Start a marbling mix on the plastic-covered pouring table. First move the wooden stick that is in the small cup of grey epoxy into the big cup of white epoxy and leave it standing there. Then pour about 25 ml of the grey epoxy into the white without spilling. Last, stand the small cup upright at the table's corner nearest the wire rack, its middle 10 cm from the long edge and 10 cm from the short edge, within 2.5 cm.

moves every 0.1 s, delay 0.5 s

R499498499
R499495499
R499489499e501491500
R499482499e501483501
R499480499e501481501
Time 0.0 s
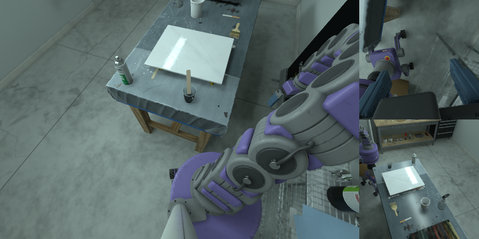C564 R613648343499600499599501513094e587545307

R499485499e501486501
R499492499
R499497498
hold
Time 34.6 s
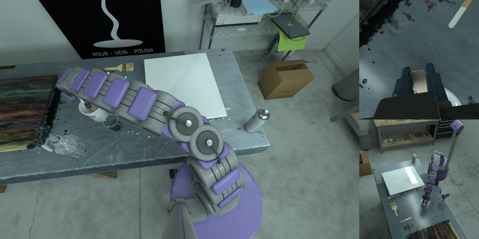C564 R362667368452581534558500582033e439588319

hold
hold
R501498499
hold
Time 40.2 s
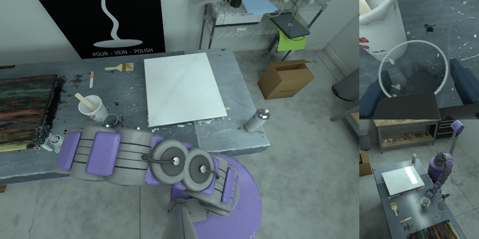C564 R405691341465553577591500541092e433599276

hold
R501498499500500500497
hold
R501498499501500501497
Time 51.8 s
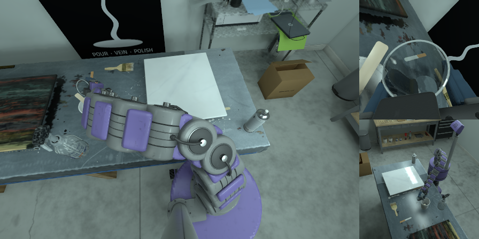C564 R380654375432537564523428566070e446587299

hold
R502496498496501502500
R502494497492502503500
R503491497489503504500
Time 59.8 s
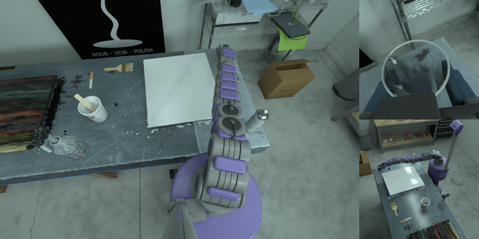C564 R577691485516553583598500481070e555643375

R498497496
R498494492499500500500
R497493488497500500500
R497490487496500501500
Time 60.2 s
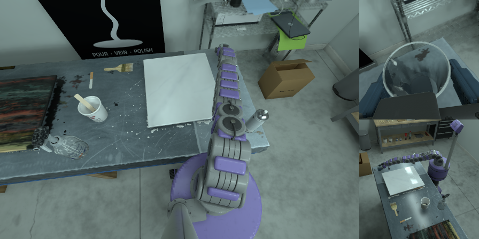C564 R577691486516553583598500481094e555642376

R496489482494500501500
R495482477493500501500
R493479473492500502500
R493480470491500502500
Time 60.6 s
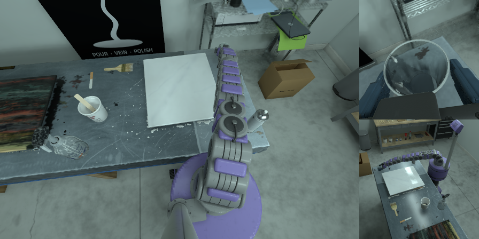C564 R577689483516554582598500481094e555632376

R494481472491500502500
R493482476492500502500
R494486480493500501500
R496488484494500501500
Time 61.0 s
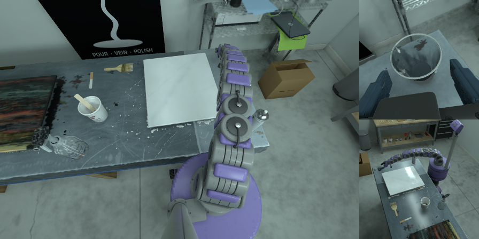C564 R575683473515562577598500480094e555613373

R498493490
hold
hold
hold
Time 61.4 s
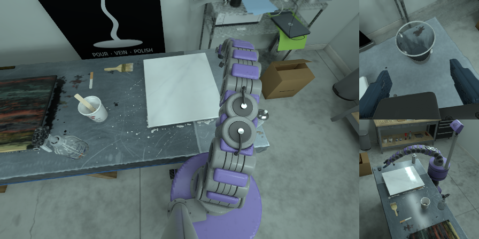C564 R572676463514571569598500480094e553598369

hold
R500497499
hold
hold
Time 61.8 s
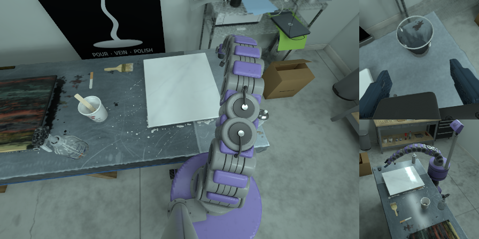C564 R572675461513573567598500480094e553595368

hold
hold
hold
hold
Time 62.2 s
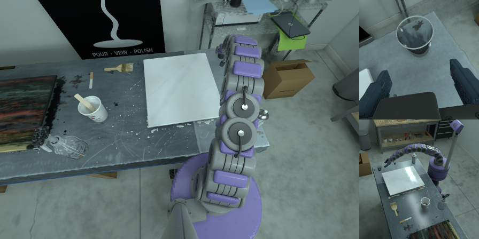C564 R572675461513573567598500480094e553595368

hold
hold
hold
hold
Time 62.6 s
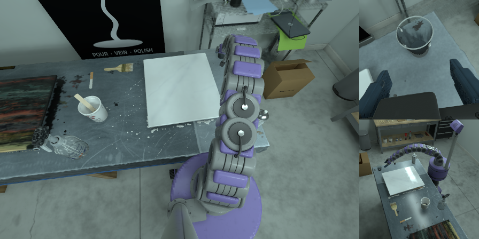C564 R572675461513573567598500480094e553595368

hold
hold
hold
hold
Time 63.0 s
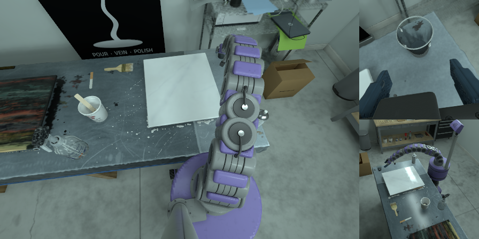C564 R572675461513573567598500480094e553595368

hold
hold
hold
hold
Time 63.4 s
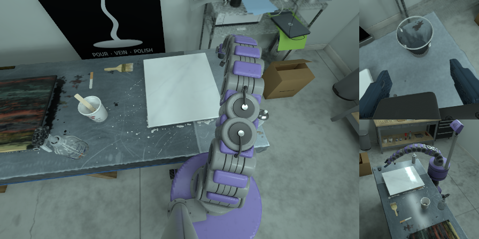C564 R572675461513573567598500480094e553595368

hold
hold
hold
R499498499
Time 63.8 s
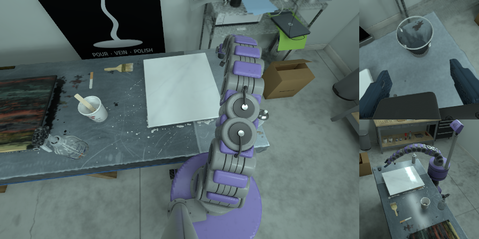C564 R572675461513573567598500480094e553595368

done
